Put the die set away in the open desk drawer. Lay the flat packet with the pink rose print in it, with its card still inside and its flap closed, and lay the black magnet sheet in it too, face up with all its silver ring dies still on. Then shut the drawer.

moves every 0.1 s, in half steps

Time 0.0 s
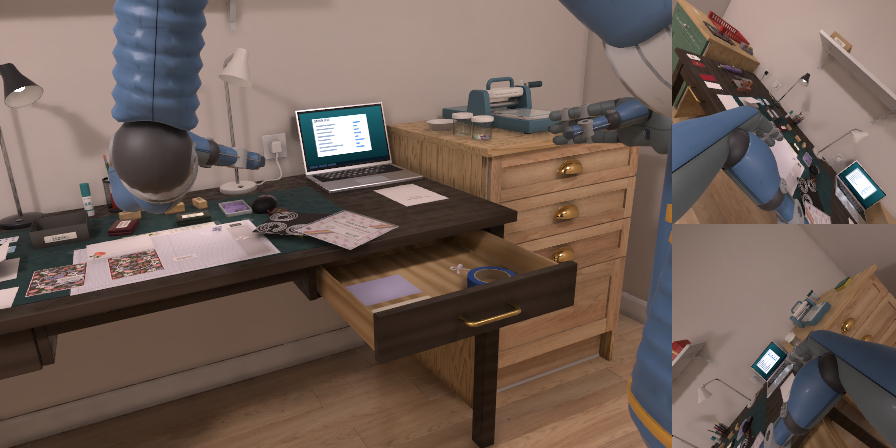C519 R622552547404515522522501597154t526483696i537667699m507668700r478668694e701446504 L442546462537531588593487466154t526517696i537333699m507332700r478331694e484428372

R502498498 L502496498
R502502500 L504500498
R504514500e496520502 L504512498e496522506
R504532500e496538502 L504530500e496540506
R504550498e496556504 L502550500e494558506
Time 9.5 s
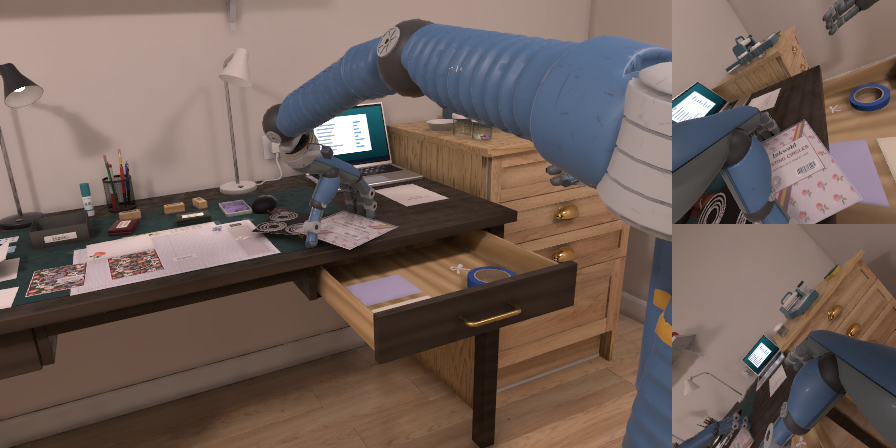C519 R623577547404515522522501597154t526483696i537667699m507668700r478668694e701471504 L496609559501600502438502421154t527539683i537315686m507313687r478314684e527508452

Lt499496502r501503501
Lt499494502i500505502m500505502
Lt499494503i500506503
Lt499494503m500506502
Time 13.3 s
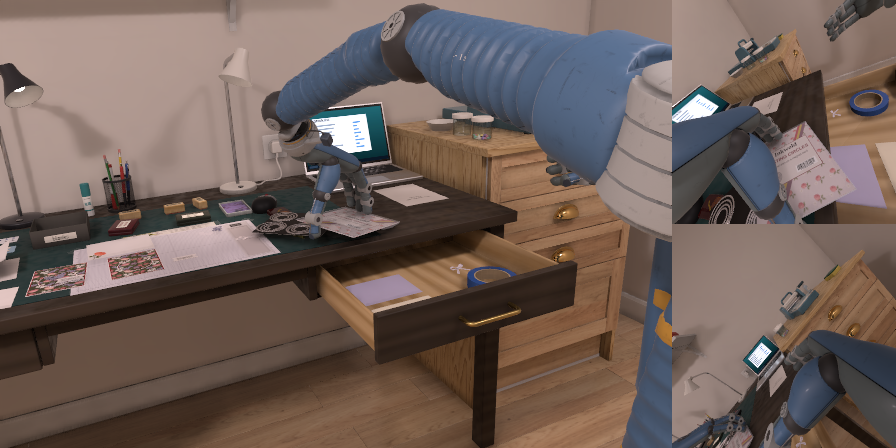C519 R623577547404515522522501597154t526483696i537667699m507668700r478668694e701470504 L496602559501600502438502421154t526524691i537329695m507320694r479318685e529503452

L502492494502500498500
L502486492506500496500
L501476488511500491500
L501466486515500489500
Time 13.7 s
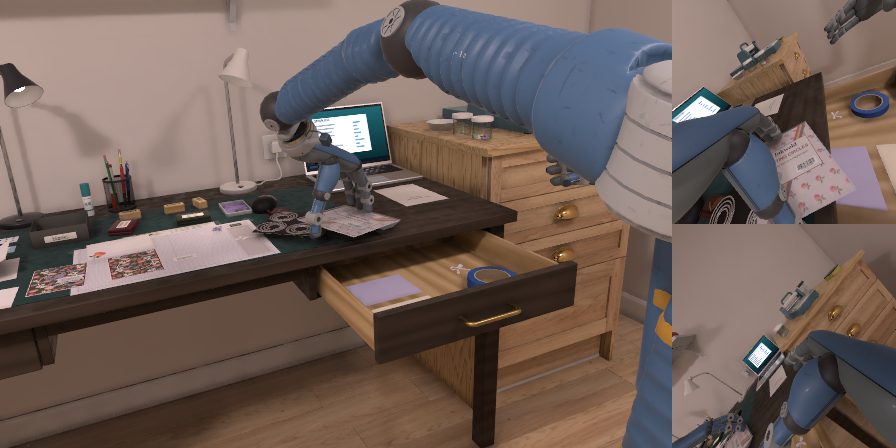C519 R623577547404515522522501597154t526483696i537667699m507668700r478668694e701470504 L497601558503600504438505421154t526524691i537329695m507320694r479318685e529500451

L505456480521500483500e469470480
L510450469523504481500e462462474
L531454446521514481500t500497501m500509502e466454472
L553464423515526483500
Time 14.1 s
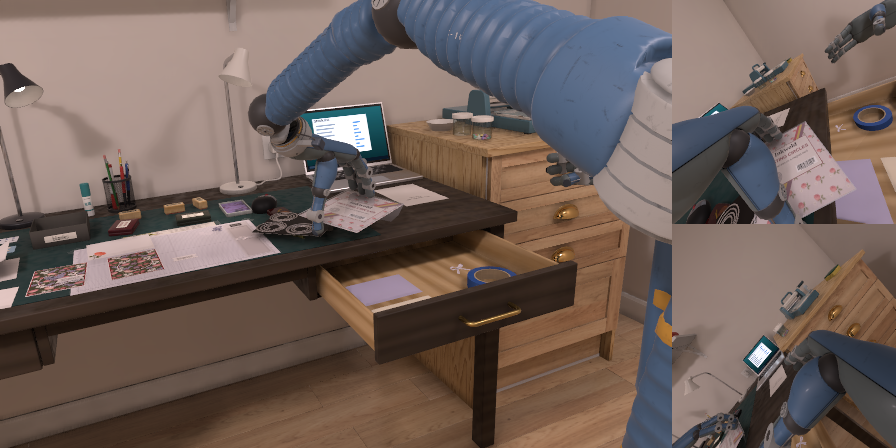C519 R623577547403515522522501598154t526483696i537667699m507668700r478668694e702471504 L499594555513598518438522425154t526524691i537329695m507320694r478319685e525489446

L572482403507534490500
L582496397502540494500
L586504395498544496500
L588510394494544498500
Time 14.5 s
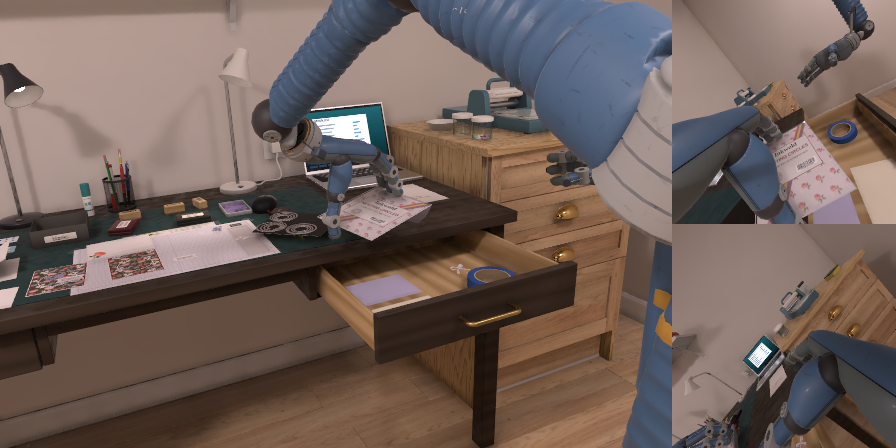C519 R623577547404515522522501598154t526483696i537667699m507668700r478668694e702471504 L513592538520596520425528440154t527524691i537329695m507320694r478319685e528478443

L584524399492544500500
L578544407490538505500e531510516
L560578432487530511500
L539608458485518517500
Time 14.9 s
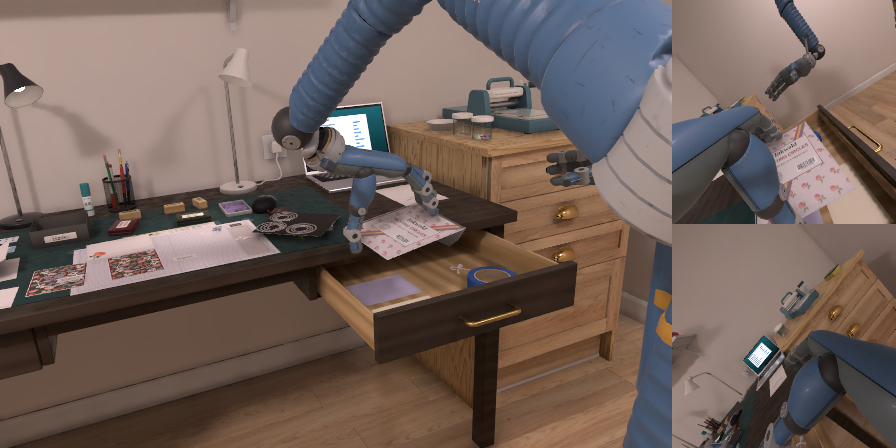C519 R623577547403515522522501598154t526483696i537667699m507668700r478668694e701471504 L526599523521597513413524458154t527524691i537329695m507320694r478319685e534475443

L521628481483510521500
L512632493485504523500
L508616498489502521500
L506596500493500518500
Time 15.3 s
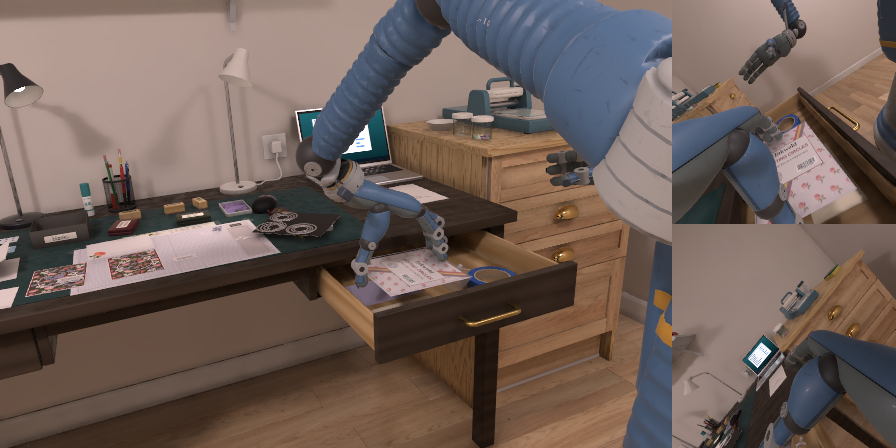C519 R623577547404515522522501597154t526483696i537667699m507668700r478668694e701470504 L528621520509600503409509460154t527524691i537329695m507320694r478319685e541487451

L506570500
L508552502
L510536501502500504500
L510530501
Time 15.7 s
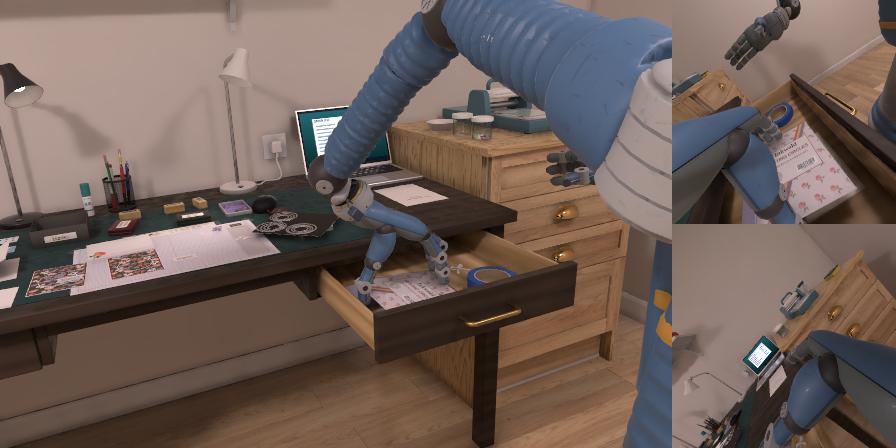C519 R623577547404515522522501597154t526483696i537667699m507668700r478668694e701470504 L529632521504600501408504460154t527524691i537329695m507320694r478319685e544493454

L508520502
L506514500
L504508500
L502504498
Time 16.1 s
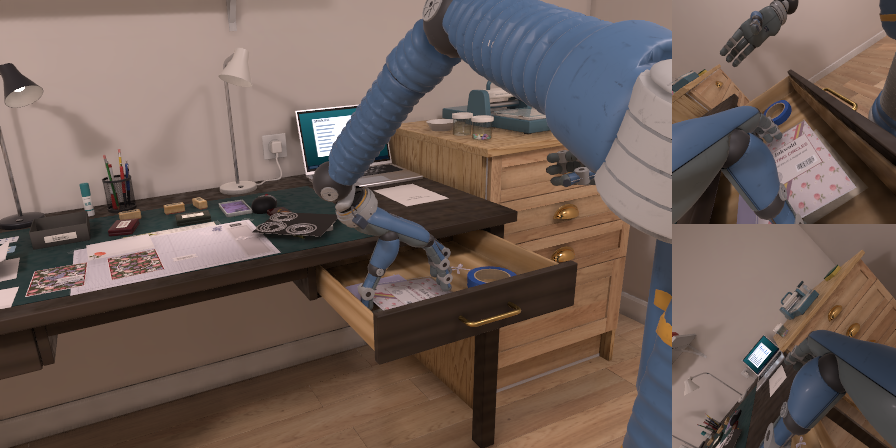C519 R623577547404515522522501597154t526483696i537667699m507668700r478668694e701470504 L531636521503600501408503460154t527524691i537329695m507320694r478319685e544495454

L502502498
hold
hold
hold
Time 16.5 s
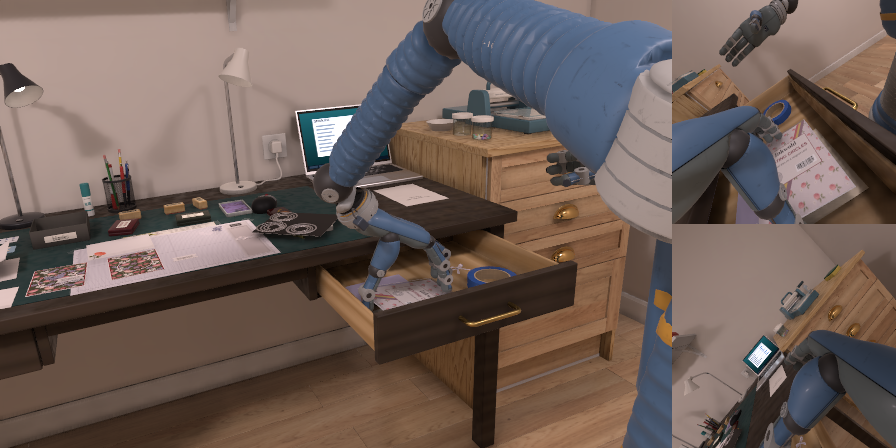C519 R623577547404515522522501597154t526483696i537667699m507668700r478668694e701471504 L531636521503600501408503460154t527524691i537329695m507320694r478319685e544496454

hold
Lt499498501m501506502
Lt500499500i500501500m500502500
Lt500501499i500499499m500499499r500499499
L500496498t498502498i500498498m500498498r500497498
